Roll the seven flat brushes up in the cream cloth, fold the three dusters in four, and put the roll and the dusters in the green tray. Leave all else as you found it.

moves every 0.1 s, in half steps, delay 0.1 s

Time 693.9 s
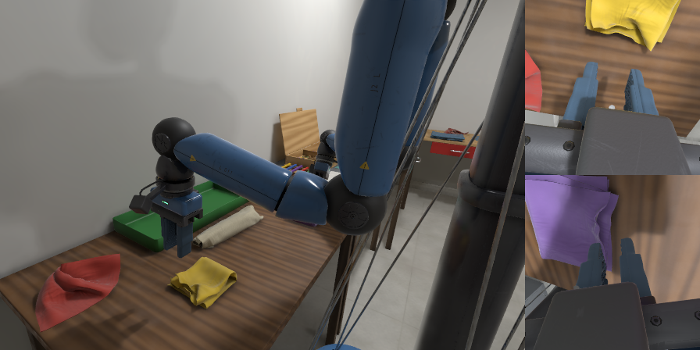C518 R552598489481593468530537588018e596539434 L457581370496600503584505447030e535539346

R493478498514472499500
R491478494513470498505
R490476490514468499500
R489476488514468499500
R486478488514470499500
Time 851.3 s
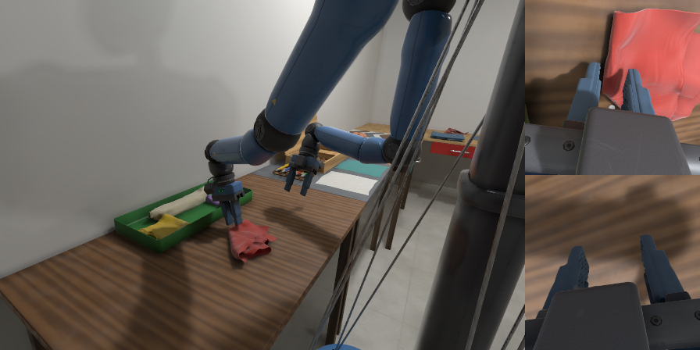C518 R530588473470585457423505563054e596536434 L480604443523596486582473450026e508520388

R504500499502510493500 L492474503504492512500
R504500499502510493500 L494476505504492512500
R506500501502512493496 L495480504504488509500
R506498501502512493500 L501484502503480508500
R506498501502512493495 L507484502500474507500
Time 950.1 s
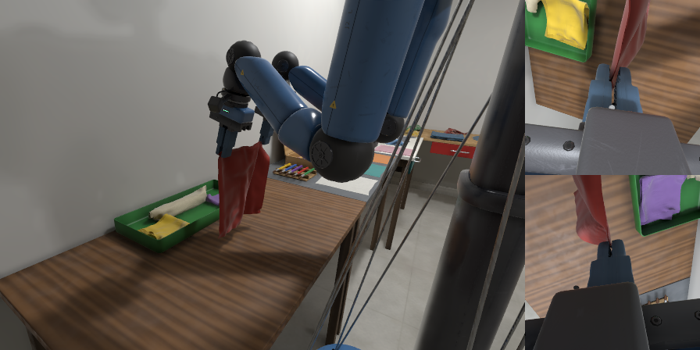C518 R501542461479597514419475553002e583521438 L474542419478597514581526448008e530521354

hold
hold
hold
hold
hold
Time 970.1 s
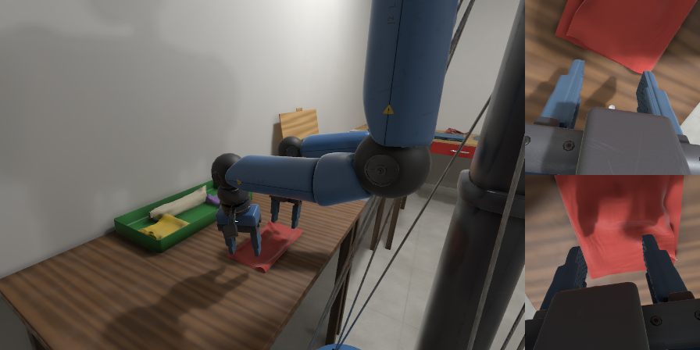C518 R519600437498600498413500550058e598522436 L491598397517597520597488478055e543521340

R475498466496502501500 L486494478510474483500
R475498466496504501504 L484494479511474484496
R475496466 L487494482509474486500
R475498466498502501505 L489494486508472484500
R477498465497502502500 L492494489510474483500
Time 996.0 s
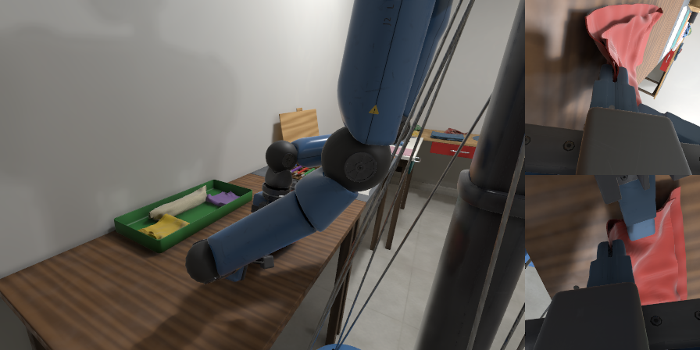C518 R505595399490599494415495553002e584521432 L497604403537547580520412543003e533522346

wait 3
R502500499500502500510
hold
hold
R500498500500500500514
R500496500
R500496500
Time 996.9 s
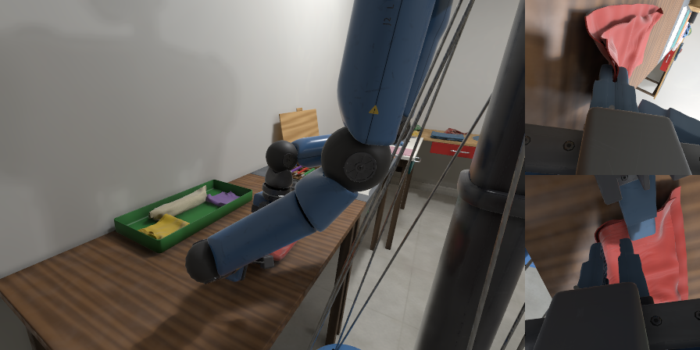C518 R505595399490599494416495554016e584521432 L497604403537547580520412543003e533522346

R501492502
R502484503
R502476503498500501500
R501470504
R500468507498500501500
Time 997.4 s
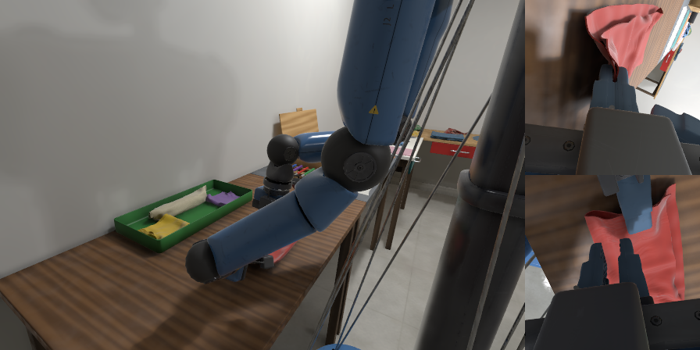C518 R505590400489599493416495554016e586521433 L497604403537547580520412543003e533522346

R502468509498500501510
R505472516495500504500
R506474525492500506518
R510474537490500507500
R514474549488500507508
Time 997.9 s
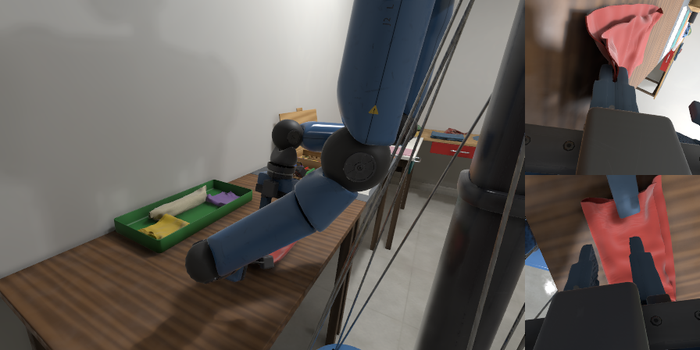C518 R507582406485598487416494554034e592522435 L497604403537547580519412543003e533522346

R516476558486498508500
R517478562487498510508
R516484565487500510500
R517490567486500508508
R517496570486500508500
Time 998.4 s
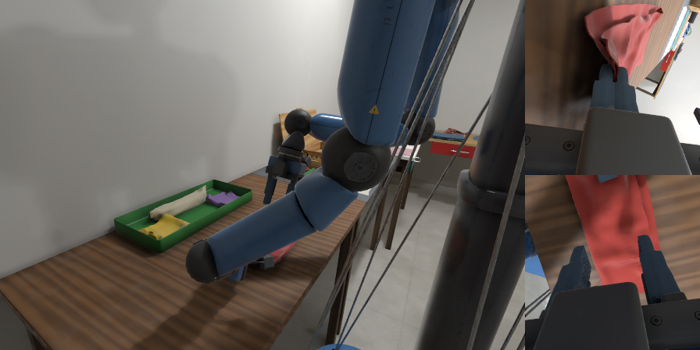C518 R512577423478594474416495554058e605521436 L497604403537547580520412543003e533522346

R518500574487500510509
R518504581487498510500
R519506588486498508508
R519508593486500508500
R518508591487500510508
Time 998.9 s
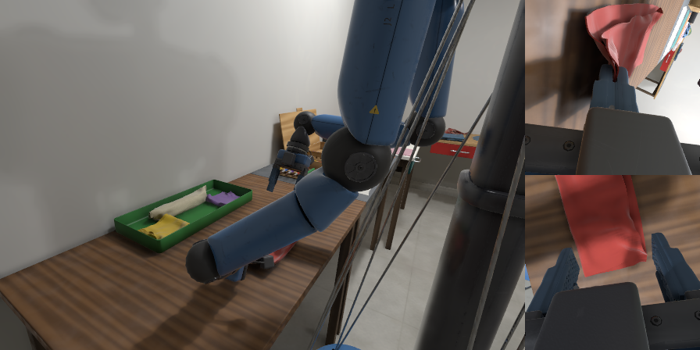C518 R516578444471588462416495554075e606521431 L497604403537547580520412543003e533522346

R515506581487500510500
R514506569488498507509
R511506552489498506500
R507502532492500506500
R502500516495500504500
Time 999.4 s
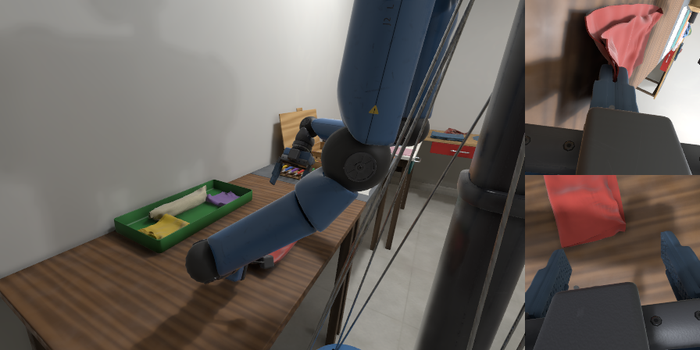C518 R520579463463579451416494554092e597522434 L497604403537547580520412543003e533522346

hold
hold
R500500497
hold
hold
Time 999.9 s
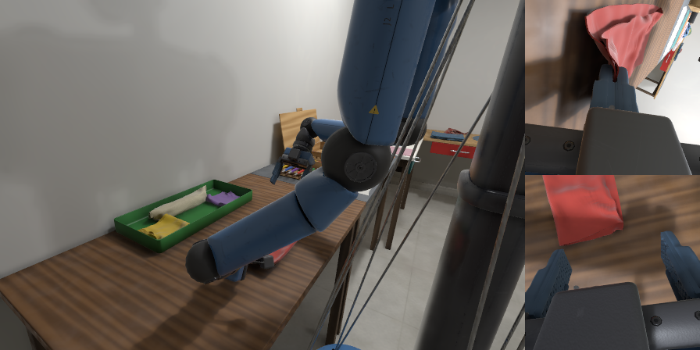C518 R521579463463579450416495554092e596522435 L497604403537547580520412543003e533522346

L501496502496502501500
L502490503490504503500
L502480506486504505500
L502472509486506505500
L503468510485506506500
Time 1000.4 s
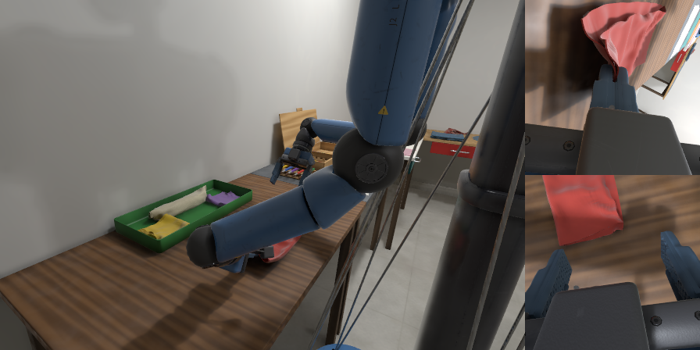C518 R520579463463579450416495554092e596522435 L497601404538554575523416549003e537522345

L501464512485506506500
L502462513485506506500
L502464513485506506500
L504464515484504509500
L505464516482502513500
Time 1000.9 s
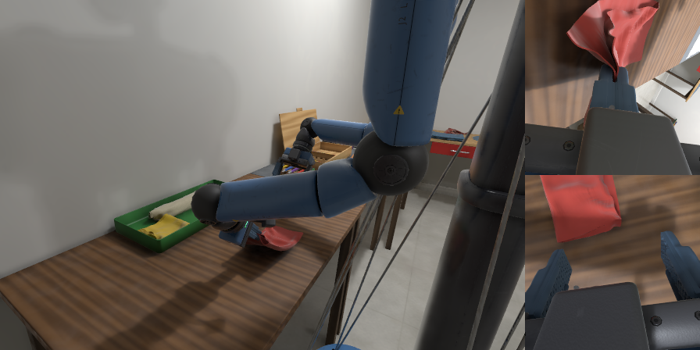C518 R521579463463579450416495554092e596522435 L498591407537568564532426560003e544521343

L504462519485502516500
L507460522485502516500
L506458525485502516500
L508456524483502518500
L505456524483500518500
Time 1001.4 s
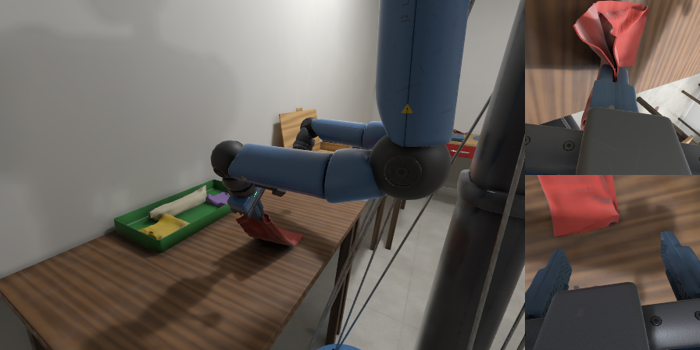C518 R521579463463579450416495554092e596522435 L500579414525583550544445571003e548521337

L502456523485500516500
L501456524486502515500
L500456523485500516500
L498456524485500516500
L496456525485500516500
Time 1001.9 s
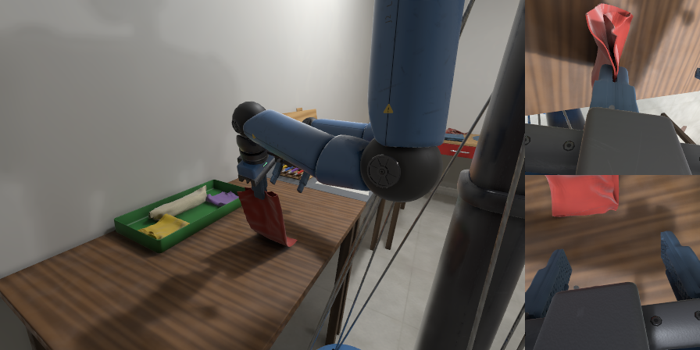C518 R521579463463579450416495554092e596522435 L500568420512592538551461577003e545521336

L494456525486500518500
L492458523488500517500
L487460520486500515500
L484460515487500512500
L480462513488498511500
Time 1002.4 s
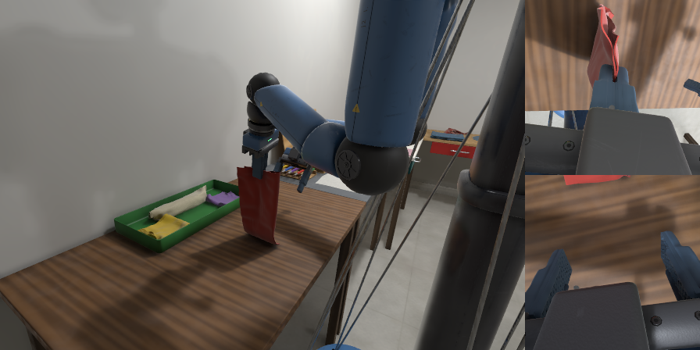C518 R521579463463579450416495554092e596522435 L497555426496597525556481581003e537522345

L477466512492498509500
L472466513493498508500
L470464513492498509500
L467464512492498509500
L468468514493498508500
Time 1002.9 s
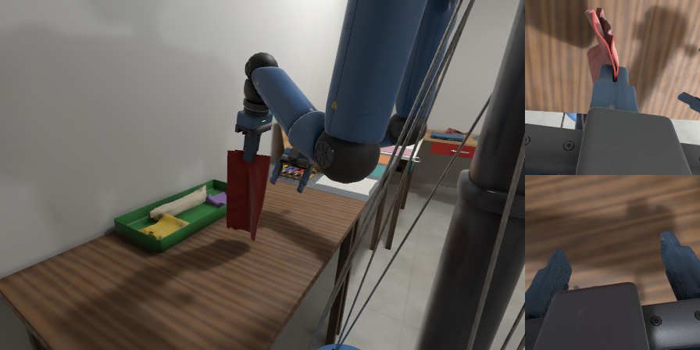C518 R521579463463579450416495554092e596522435 L490546430489598518555491583003e532521353

L470472513493498508500
L473476510496498508500
L482482506495500506500
L488488504496500505500
hold
